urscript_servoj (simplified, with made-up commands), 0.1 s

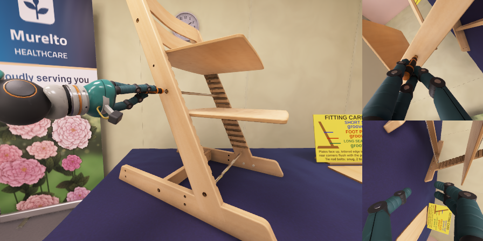R joints 0 92 -13 119 35 -17 52, 484 -388 222, 83 25 -49, 47 15 87, 46, tips 0 -32 145, 12 31 147, -12 32 146. L joints 89 74 -99 112 132 38 -70, 609 159 372, 85 -52 5, 32 45 -83, 0, tips 0 -11 147, 12 -37 157, -12 -15 157. Torso joints 483. Base. Head 5 7. Camera 199 9 362, 99 9 -13, 9 -100 0
right: servoj([0.0037, 1.5982, -0.2264, 2.0799, 0.6031, -0.2889, 0.9001])
right: rq_move(162)
right: set_thumb([0.000, -0.032, 0.145])
right: set_index([0.012, 0.031, 0.147])
right: set_middle([-0.012, 0.032, 0.146])
left: servoj([1.5567, 1.2930, -1.7193, 1.9548, 2.2968, 0.6627, -1.2255])
left: rq_move(255)
left: set_thumb([0.000, -0.011, 0.147])
left: set_index([0.012, -0.037, 0.157])
left: set_middle([-0.012, -0.015, 0.157])
set_torso([0.483])
set_base([0.000, 0.000, 0.0000])
set_head([0.0935, 0.1266])

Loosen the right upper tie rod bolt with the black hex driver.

right: servoj([0.0115, 1.5983, -0.2351, 2.0753, 0.6068, -0.2862, 0.8972])
right: rq_move(161)
right: set_middle([-0.012, 0.031, 0.146])
left: servoj([1.5377, 1.2803, -1.6914, 1.9403, 2.2997, 0.6491, -1.1489])
left: set_thumb([0.000, -0.041, 0.121])
left: set_index([0.012, 0.029, 0.137])
left: set_middle([-0.012, -0.034, 0.158])
set_head([0.0921, 0.1267])
